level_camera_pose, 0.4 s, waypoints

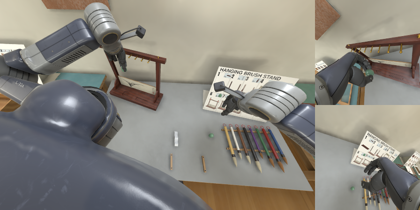R 293 394 228, -1 100 0, 55 1 83, 28, tips 15 25 125, 24 68 126, 6 68 126, -10 40 66, -22 39 60. L -162 326 428, 0 100 0, 33 0 -94, 18, tips 15 -29 124, 24 -61 125, 5 -63 125, -11 -43 56, -22 -42 51. Base. Head 34 57. Camera 674, 0 84 54, 100 0 0
R573598307499600500555501583028t500500500i500500500m500500500r500500500l500500500 L459581357500600500533500406018t500500500i500500500m500500500r500500500l500500500 B500500500 E500500

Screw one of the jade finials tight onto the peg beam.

L431567384499600500572501431003t501490497i500505499m501505498l501500500
